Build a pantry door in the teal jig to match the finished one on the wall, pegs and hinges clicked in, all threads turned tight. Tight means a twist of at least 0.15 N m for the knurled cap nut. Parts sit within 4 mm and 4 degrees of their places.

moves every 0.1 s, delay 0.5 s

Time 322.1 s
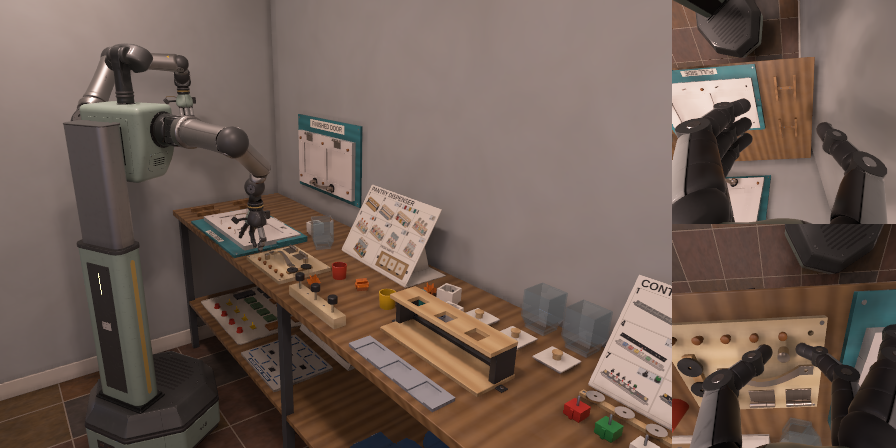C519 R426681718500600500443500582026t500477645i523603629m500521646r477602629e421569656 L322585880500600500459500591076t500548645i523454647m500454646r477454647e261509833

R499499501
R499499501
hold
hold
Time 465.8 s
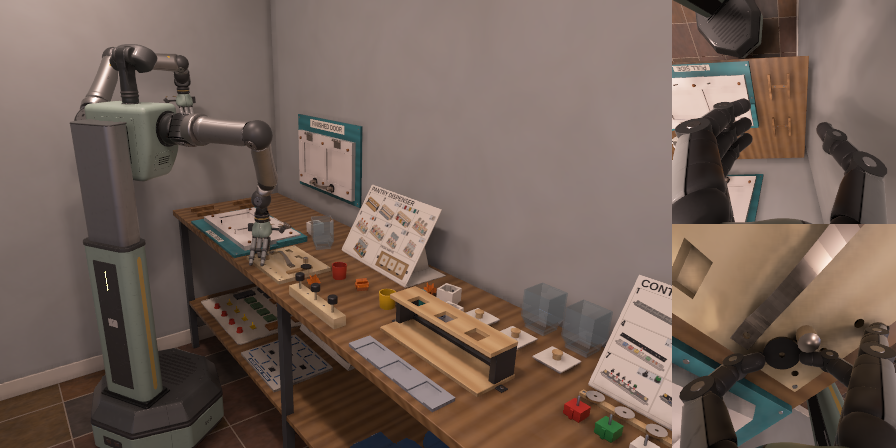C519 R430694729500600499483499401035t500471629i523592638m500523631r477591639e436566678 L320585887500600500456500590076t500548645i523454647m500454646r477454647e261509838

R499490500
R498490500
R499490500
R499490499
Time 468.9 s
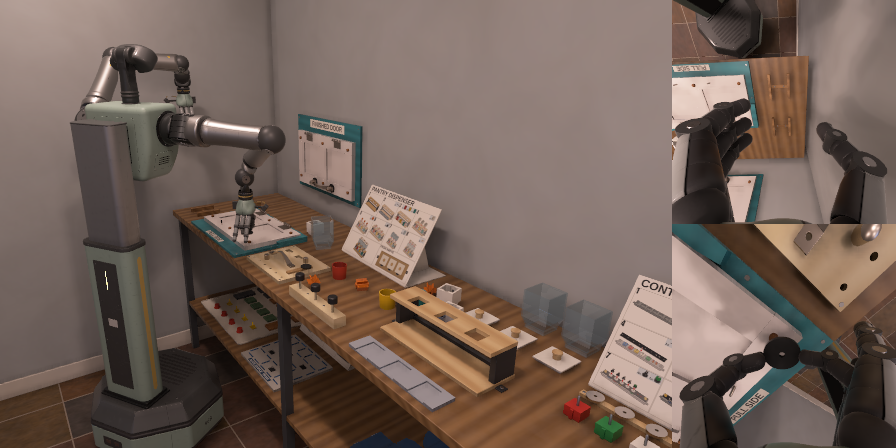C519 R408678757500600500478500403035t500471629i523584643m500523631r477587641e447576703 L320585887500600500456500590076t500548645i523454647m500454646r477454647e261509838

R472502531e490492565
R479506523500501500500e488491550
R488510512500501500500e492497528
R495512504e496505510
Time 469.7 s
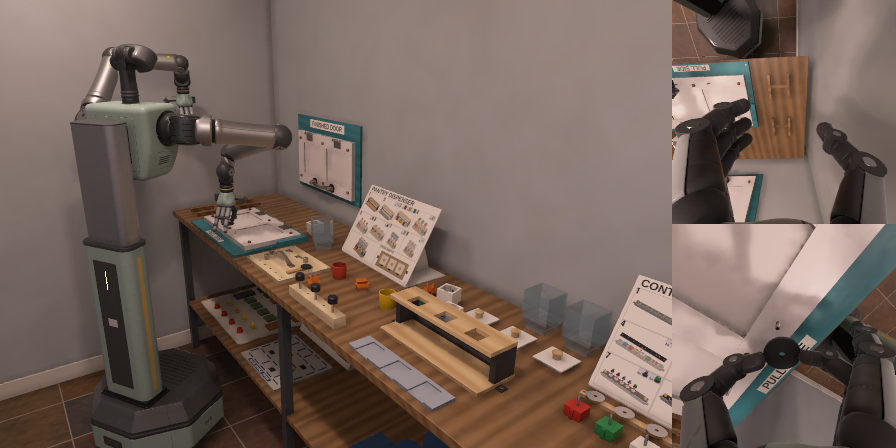C519 R385681785501600500472501404035t500471629i523579645m500523631r477587641e445580756 L320585888500600500456500590076t500548645i523454647m500454646r477454647e260509838

R505499498
R510499497500500499500
R513499496500501499500
R512500496
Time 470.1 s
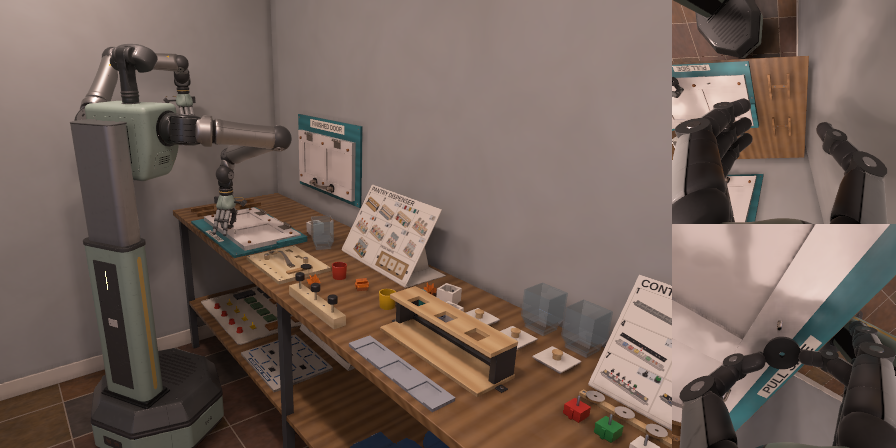C519 R385683785501600501472501404035t500471629i523579645m500523631r477587641e445582756 L320585887500600500456500590076t500548645i523454647m500454646r477454647e260509838

R508502497
R503503498499500499500
R501502499
R499501500
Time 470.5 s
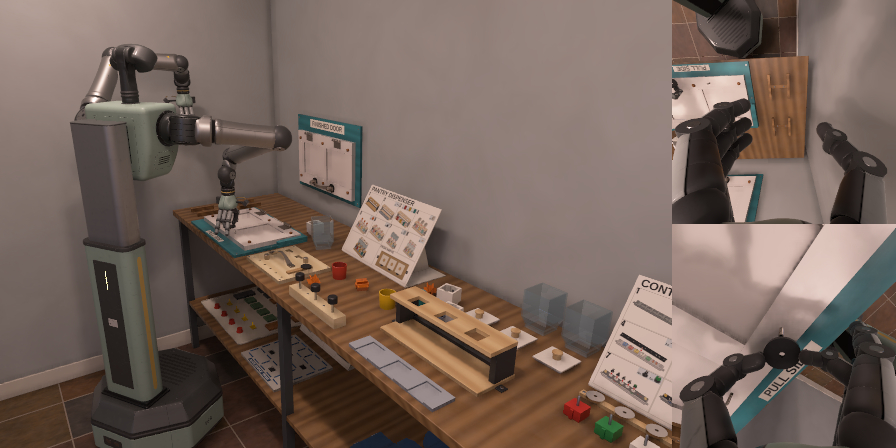C519 R389683784501600501471501404035t500471629i523579645m500523631r477587641e447581752 L320585887500600500456500590076t500548645i523454647m500454646r477454647e260509838

R499501500
hold
hold
R499500499
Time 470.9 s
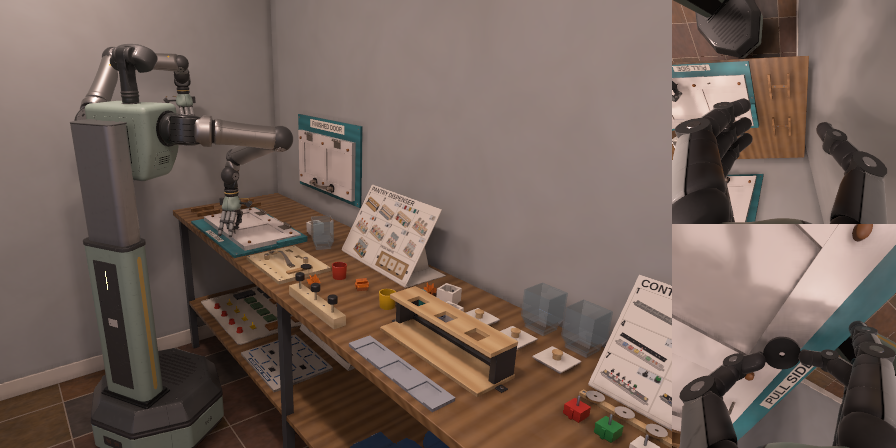C519 R391684783502600500471500404035t500471629i523579645m500523631r477587641e447581750 L320585887500600500456500590076t500548645i523454647m500454646r477454647e260509838

R499500500
R499500500
hold
R498500499
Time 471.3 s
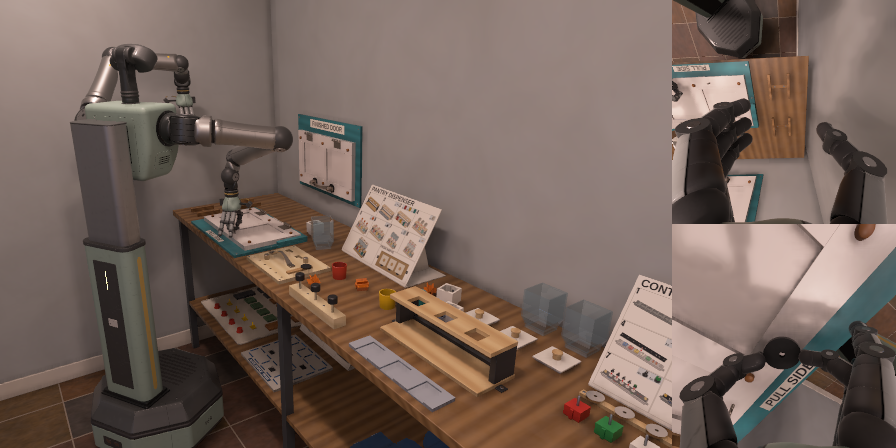C519 R391685784502600500471500404035t500471629i523579645m500523631r477587641e447581750 L320585887500600500456500590076t500548645i523454647m500454646r477454647e260509838

R499500498
hold
R500500499
R499501500
hold
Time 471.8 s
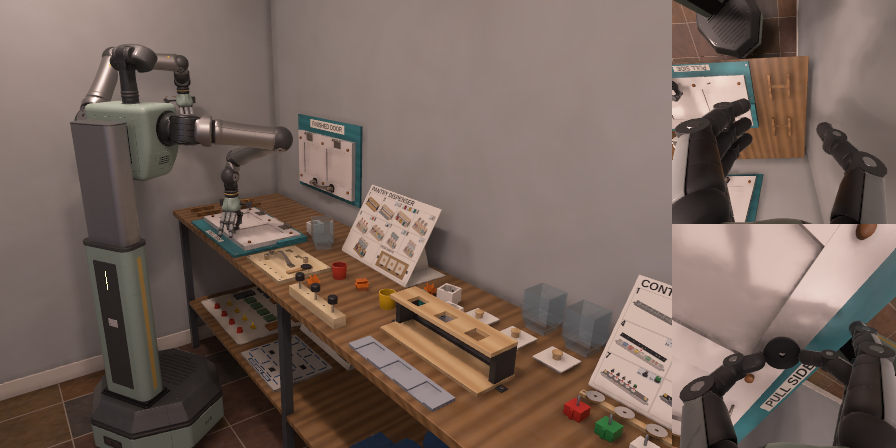C519 R391685784502600500471500404035t500471629i523579645m500523631r477587641e447582751 L320585887500600500456500590076t500548645i523454647m500454646r477454647e260509838

R499500500
hold
hold
hold
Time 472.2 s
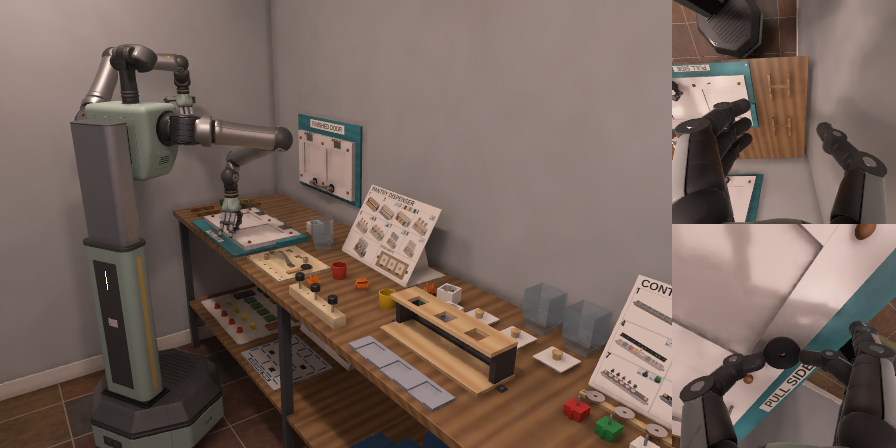C519 R391685783502600500471500404035t500471629i523579645m500523631r477587641e447582750 L320585887500600500456500590076t500548645i523454647m500454646r477454647e260509838

R499503499
R499507499
R499508499
R499508500
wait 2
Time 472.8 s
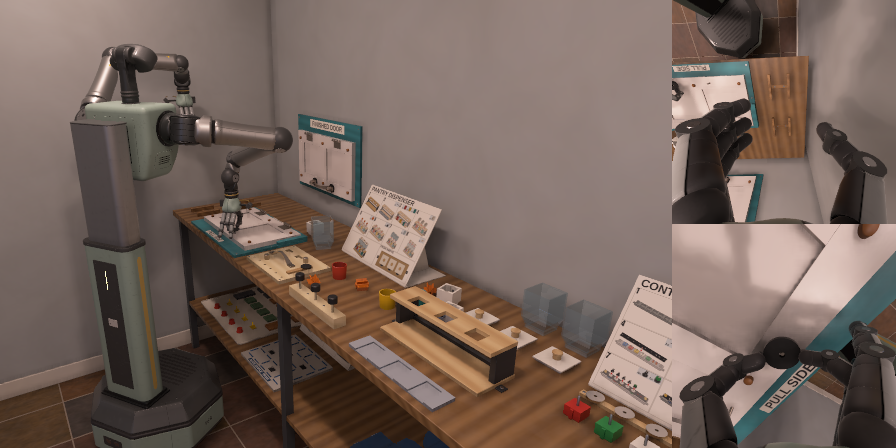C519 R391686784502600500471500404035t500471629i523579645m500523631r477587641e447582751 L320585887500600500456500590076t500548645i523454647m500454646r477454647e260509838

R499499499
hold
Rt500505498m500492497
Rt500502499m500497499r500501500
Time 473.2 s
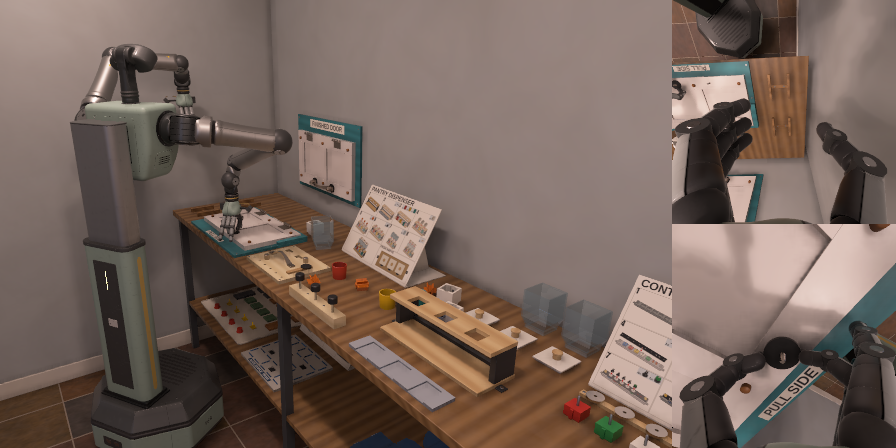C519 R391690784502600499471500404035t500471629i523579645m500523631r477587641e446584751 L320585887500600500456500590076t500548645i523454647m500454646r477454647e260509838

Rt500499500m500501500
hold
Rt500498500m500502500
Rt500497500i500508496m500505500r500505497
Rt500495501i500514492m500507500r500510493
Rt500497500i500517489r500510493
Ri500515489
Ri500510492r500505496
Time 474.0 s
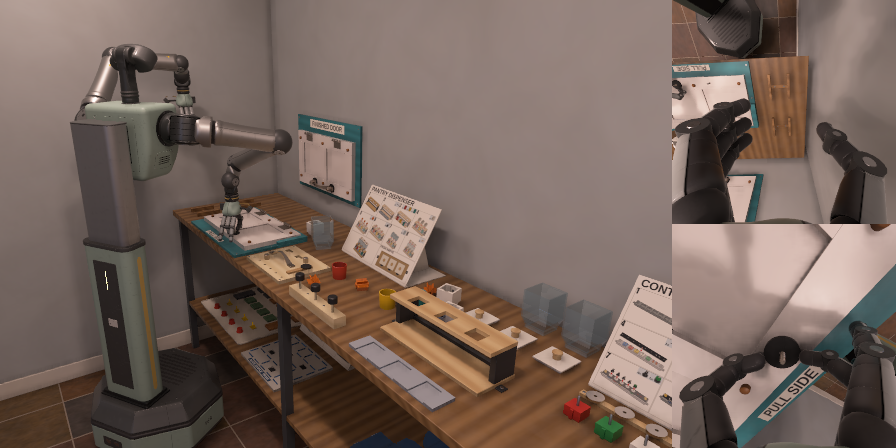C519 R391690784502600500471500404036t500471629i523579645m500524631r477588641e446584751 L320585887500600500456500590076t500548645i523454647m500454646r477454647e260509838

R499497499i500507494
R499490499m500500499r500504497
R500483499i500503498r500504497
R504479497500498500500
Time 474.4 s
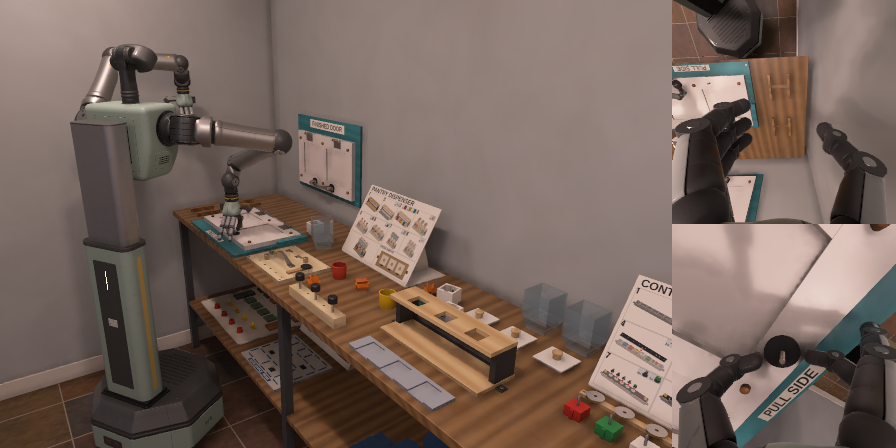C519 R391690784502600500471500404046t500467629i523593637m500530631r477596635e446584751 L320585887500600500456500590076t500548645i523454647m500454646r477454647e260509838

R509478493500495501500
R514477489500492501500
R518477486501490501500
R517480486501491501500
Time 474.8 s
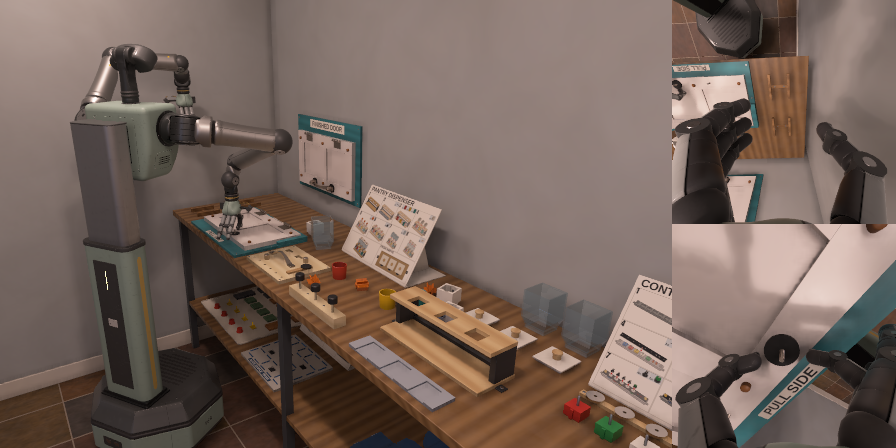C519 R391688783502600500471500404047t500467629i523601630m500531631r477600632e447584750 L320585887500600500456500590076t500548645i523454647m500454646r477454647e260509838

R513485489500493500500
R507491495e502493490
Re501495500
R499499500
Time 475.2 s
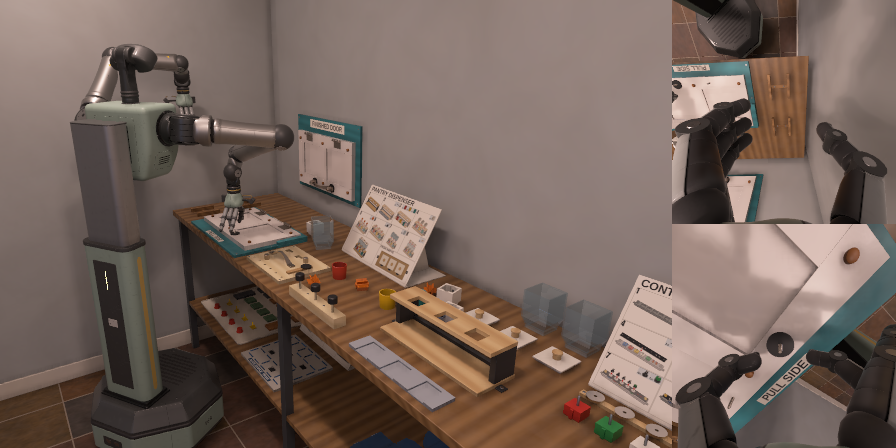C519 R395679781501600500477500403046t500467629i523603629m500531630r477602630e449578743 L320585887500600500456500590076t500548645i523454647m500454646r477454647e260509838

R499500500500499500500
hold
R499499498500500500500
hold
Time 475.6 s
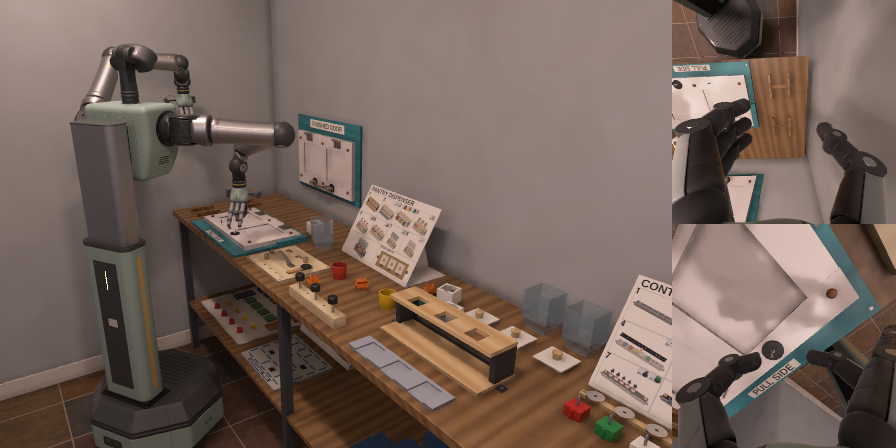C519 R401672777500600501487501401046t500467629i523603629m500531630r477602629e451573731 L320585887500600500456500590076t500548645i523454647m500454646r477454647e261508838

Rt500496506i500496503m500505506r500496503
Rt500485514i500487510m500519514r500487510
Rt500472517i500478514m500533516r500478514
Rt500464511i500476514m500536510r500476514
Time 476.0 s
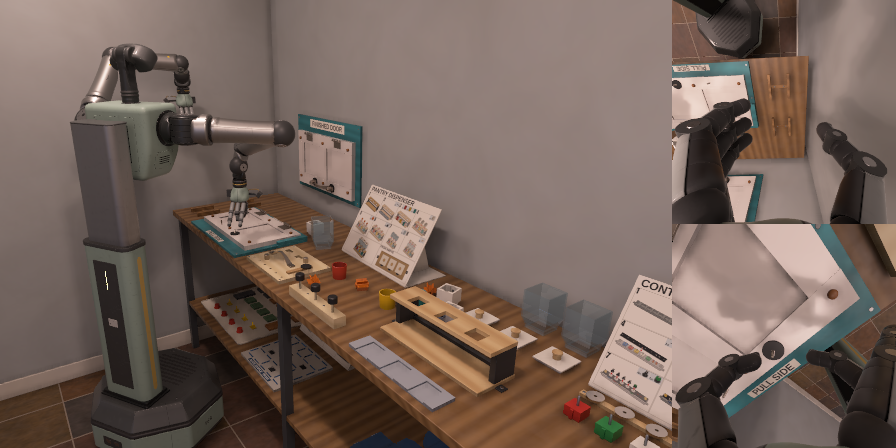C519 R401672777500600500488500401046t500467629i523603629m500531630r477602629e451573731 L320585887500600500456500590076t500548645i523454647m500454646r477454647e260508838

Rt500471504i500482509r500482509
Rt500482499m500512500
hold
Rt500497499
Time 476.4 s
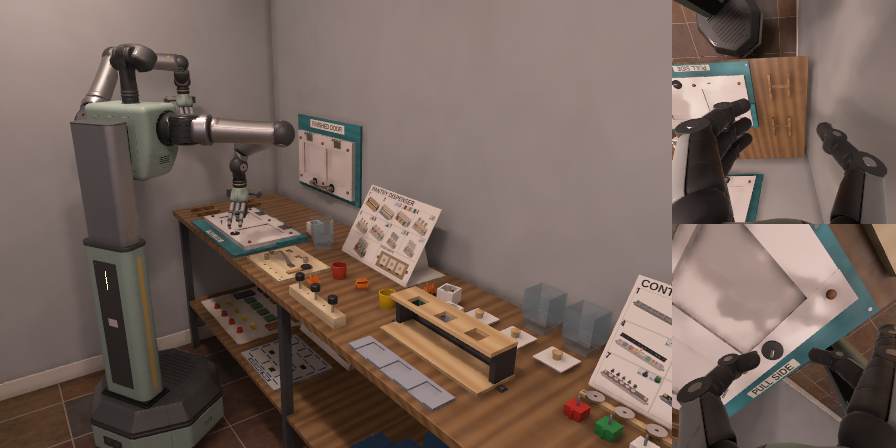C519 R401672777500600500488500401066t500459638i523596635m500542640r477596635e451573731 L320585887500600500456500590076t500548645i523454647m500454646r477454647e260508838

R500499498t500501500i500497501m500498500r500497501
R510500488500497500500t500506500i500494500m500494500r500494500
R522501476500494500500t500509500i500491500m500491500r500491500
R530502466500493500500t500511500i500490500m500490500r500490500
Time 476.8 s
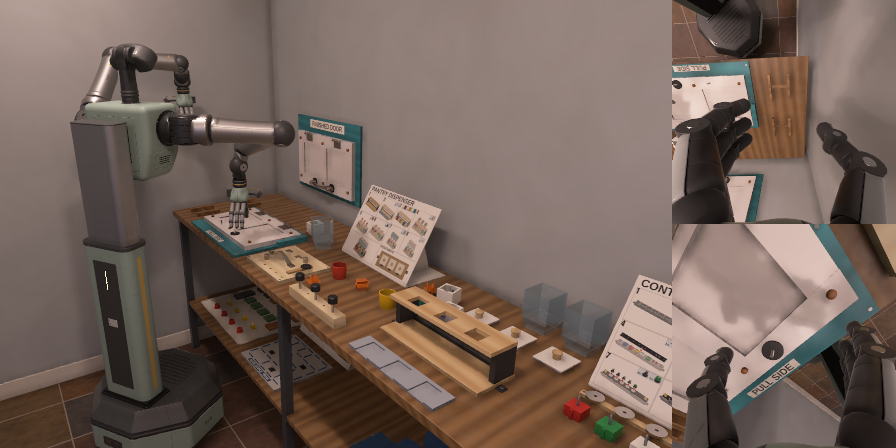C519 R401672777500600500488500401126t500427646i523575646m500573647r477575646e451573731 L320585887500600500456500590076t500548645i523454647m500454646r477454647e260508838

R533502463500492500500t500510500i500490500m500490500r500490500
R534502462499491499500t500508500i500489500m500490500r500489500
R534501463499491499500t500506500i500489500m500490500r500488500
R534501464499491499500t500506500i500489500m500489500r500489500e478499447
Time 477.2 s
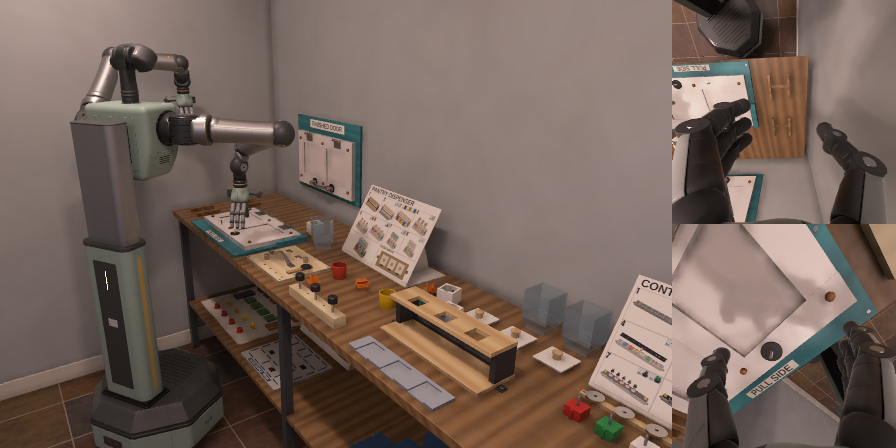C519 R403672775500600500490500401126t500427645i523572647m500571647r477572647e451573727 L320585888500600500456500590076t500548645i523454647m500454646r477454647e260508838

R533502463500491500500t500506500i500489500m500489500r500489500e474500452
R534502462500491500500t500507500i500488500m500489500r500489500e473501457
R534501462499491499500t500508500i500488500m500489500r500488500e476500465
R534501463499491499500t500509500i500488500m500489500r500488500
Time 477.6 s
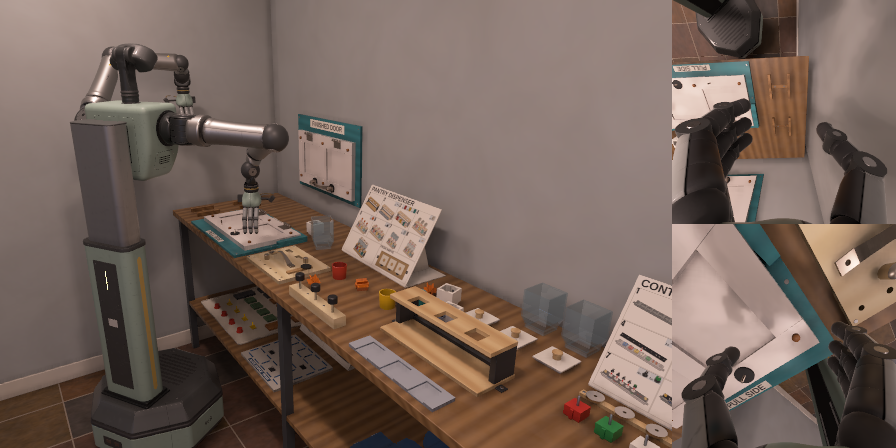C519 R417673759500600499502499400103t500439645i523559647m500559647r477559647e446572699 L320585887500600500456500590076t500548645i523454647m500454646r477454647e260508838

R534502464499491499500t500509500i500495500m500490500r500495500
R533502463499491499500t500510500i500495500m500495500r500495500
R534501463500491499500t500510500i500496500m500496500r500497500e484499485
R534501463500491499500t500510500e487498487
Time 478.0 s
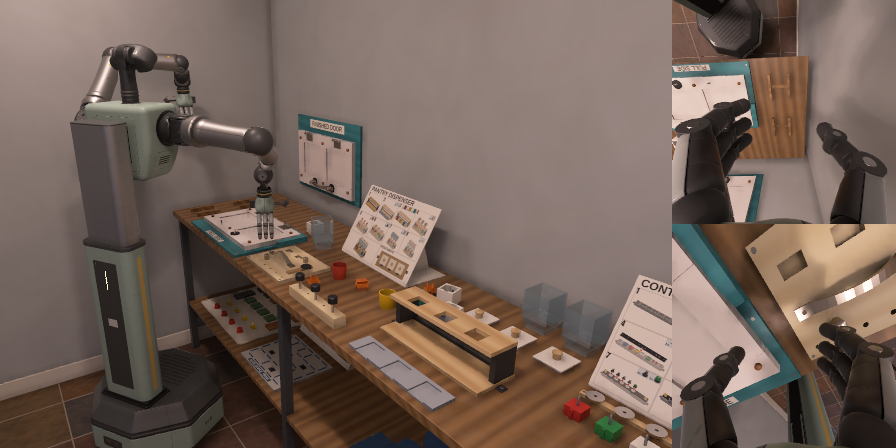C519 R433674743500600499515499401084t500445646i523546647m500546647r477546647e435572677 L320585887500600500456500590076t500548645i523454647m500454646r477454647e261509838

R534502462499491499500t500501500i500499500r500499500e491498493
R534502462499491499500t500511498i500493499m500492499r500492499e496497496
R533502464500491499500t500502499i500499500m500499499r500499500e497497498
R529503468500492499500r500499500e500498501
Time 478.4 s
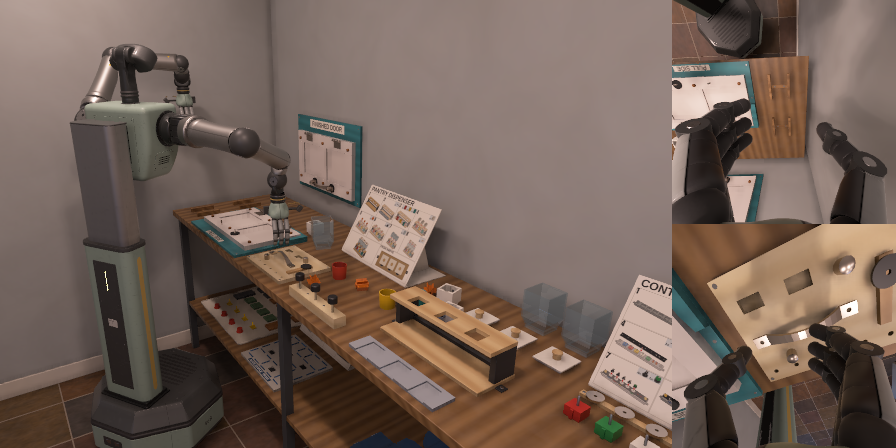C519 R448676727500600497528497404064t500454646i523536647m500535647r477536647e426570667 L320585887500600500456500590076t500548645i523454647m500454646r477454647e261509838

R524504473499493499500t500501500i500503500m500503500r500503500
R515507482i500502500
R507509491500498499500r500501500
R502506497
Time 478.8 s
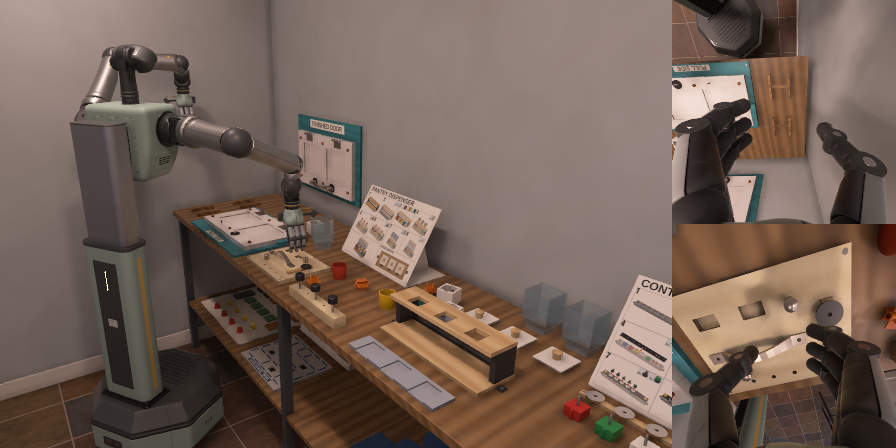C519 R463677710501600497540497409054t500461646i523533647m500533647r477533647e422570662 L320585887500600500456500590076t500548645i523454647m500454646r477454647e261509838

hold
hold
hold
hold
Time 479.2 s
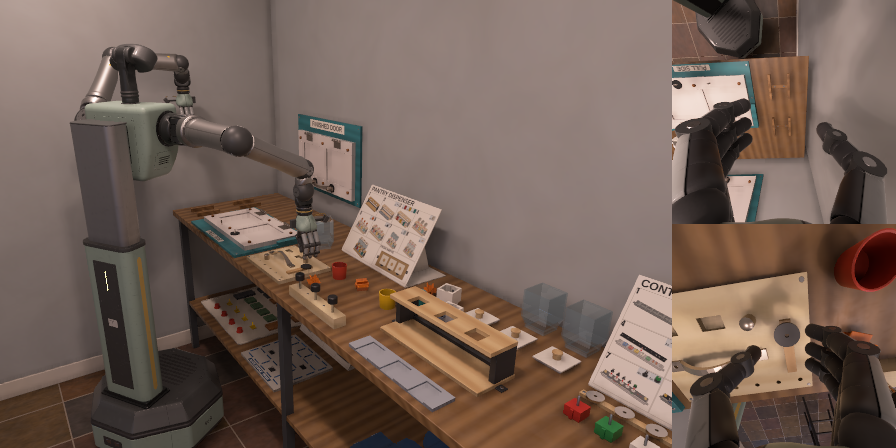C519 R474679699502600497549496413050t500464645i523533647m500532646r477533647e422569663 L320585887500600500456500590076t500548645i523454647m500454646r477454647e261509838

R496507498
R494514497
R495516497
R497515499
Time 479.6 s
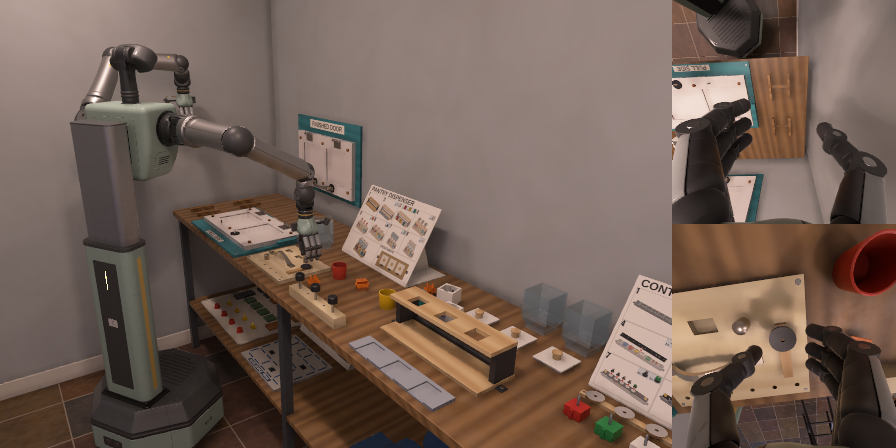C519 R475681698502600497550496413050t500465645i523533647m500533646r477533647e423569663 L320585887500600500456500590076t500548645i523454647m500454646r477454647e261509838

R498514500
R498512500500500500500e509497509
R498506499e507497506
hold
hold
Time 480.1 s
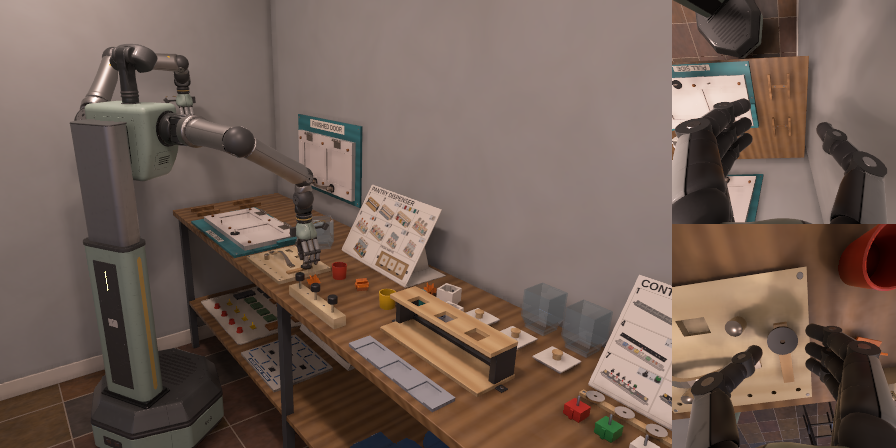C519 R474687697502600497550496413050t500465645i523533647m500533646r477533647e424570665 L320585887500600500456500590076t500548645i523454647m500454646r477454647e261509838

hold
R499500499t500503500i500496500m500497500r500497500
Rt500505500i500495500m500495500r500495500
Ri500495500
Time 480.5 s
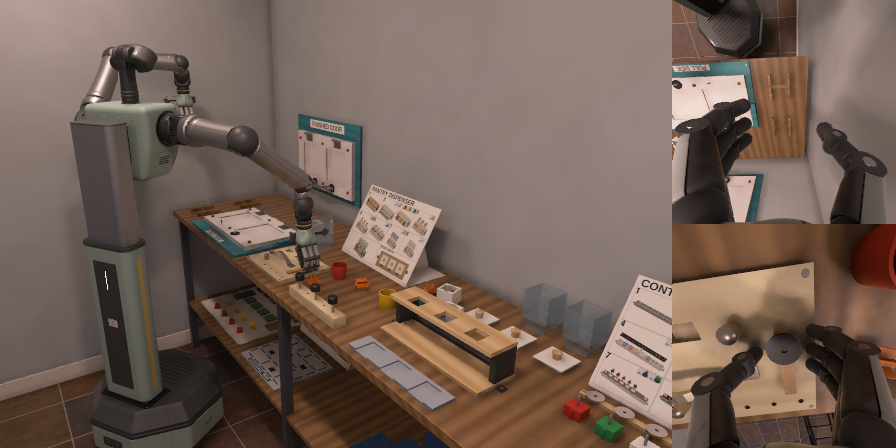C519 R473691697502600497550496413049t500466645i523533647m500533646r477533647e426569667 L320585887500600500456500590076t500548645i523454647m500454646r477454647e261509838

Ri500495500m500495500r500495500
Rt500502500i500499500m500499500r500499500
Rt500508498i500496499m500496499r500496499
Rt500515496i500493498m500493498r500493498
Rt500520494i500490497m500490497r500490497
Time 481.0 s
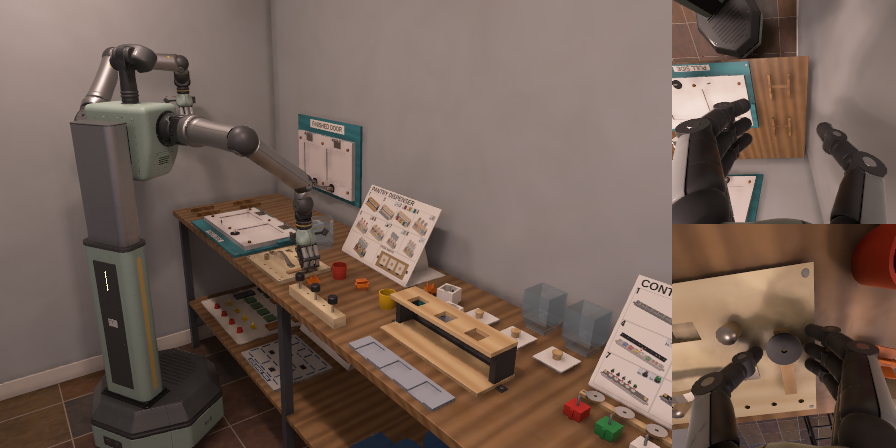C519 R473691697502600497550497413047t500466645i523531647m500531646r477531647e426569667 L320585887500600500456500590076t500548645i523454647m500454646r477454647e261509838

R499495499t500517495i500492498r500492498
R499487500t500515496i500494499m500485497r500494499
R499481500i500495500m500481496r500496500
R498479499t500511497m500481496r500498500
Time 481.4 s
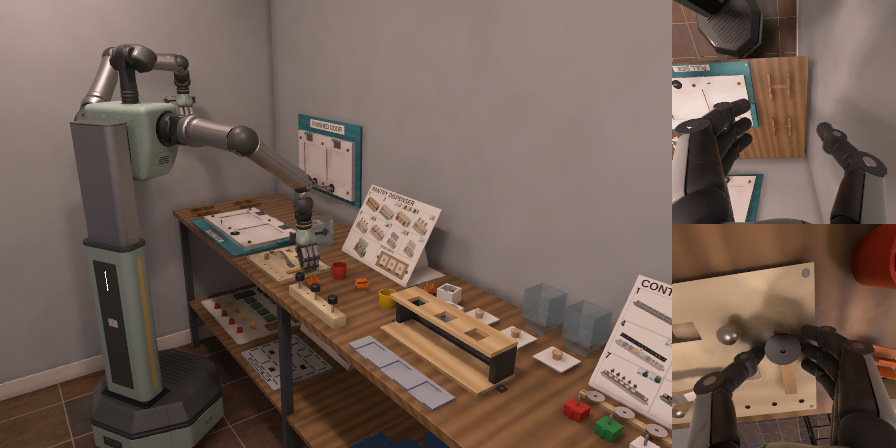C519 R473691697502600497550496413039t500470644i523526646m500527646r477527646e426569667 L320585887500600500456500590076t500548645i523454647m500454646r477454647e261509838

R498483499t500508499i500498500m500487498r500500501
Rt500505499i500501500m500490498r500502501
Rt500503499i500502500m500491498r500504501
Rt500502500i500503501m500492499r500504501
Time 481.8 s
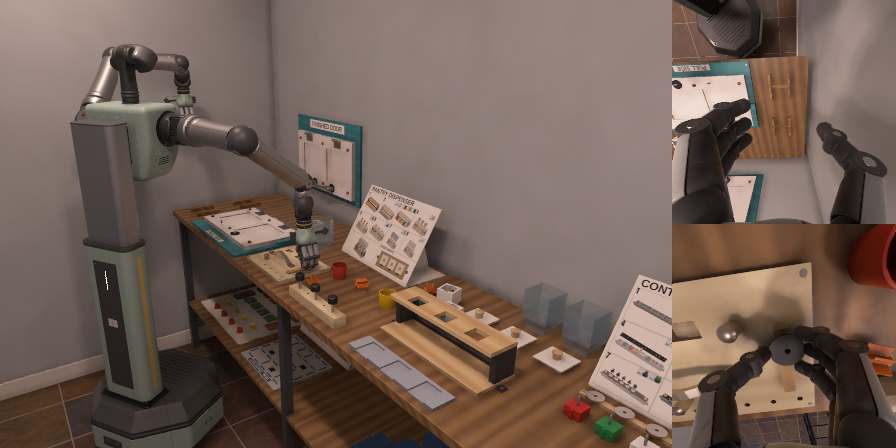C519 R474689697502600497550496413036t500477643i523519644m500530646r477518644e425569666 L320585887500600500456500590076t500548645i523454647m500454646r477454647e261509838

Rt500501500i500504501m500493499r500504501
R496493502t500499500i500503501m500494499r500503501
R492484507500501500500e495498495
R484482516500504500500r500502500e496500497
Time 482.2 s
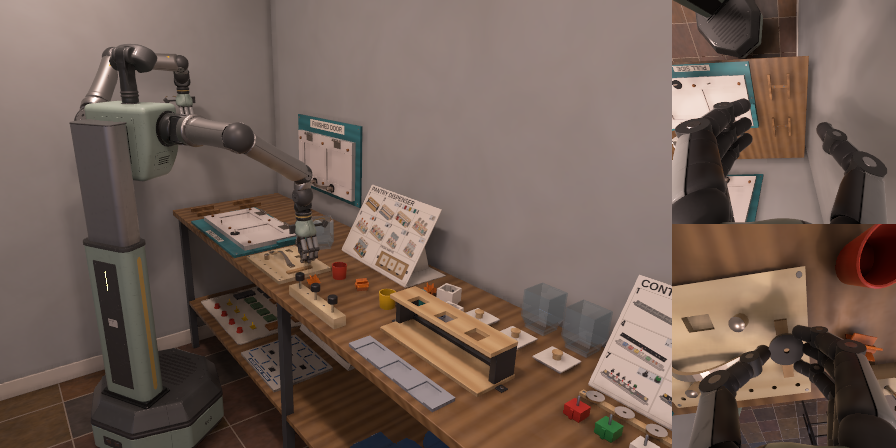C519 R473683697502600497550496413036t500475644i523519645m500529647r477518645e423566664 L320585887500600500456500590076t500548645i523454647m500454646r477454647e261509838

R473489528500506500500m500494499r500501500e498502498
R467495536500507500500t500505499i500499499m500493498r500499499e504503504
R464498539499509500500t500509498i500497499m500492498r500497499e508506507
R463499540499509500500t500511498m500491498r500496499e512506511
